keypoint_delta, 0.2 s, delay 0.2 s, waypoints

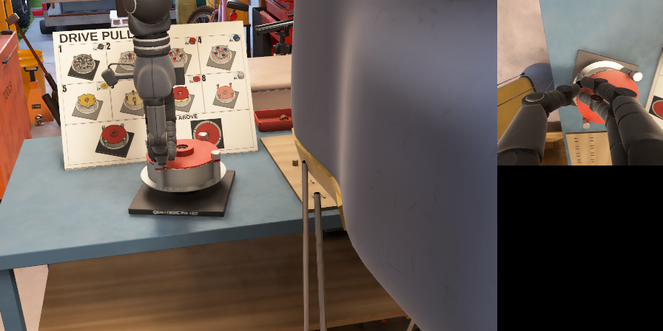R -162 414 968, 0 100 0, -9 0 100, 0, tips 0 -11 175, 15 10 177, -15 7 176. Camera 534, -1 42 91, 100 2 0

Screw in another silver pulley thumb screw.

R499501493483501501519501499t500504499i500497499m500498500
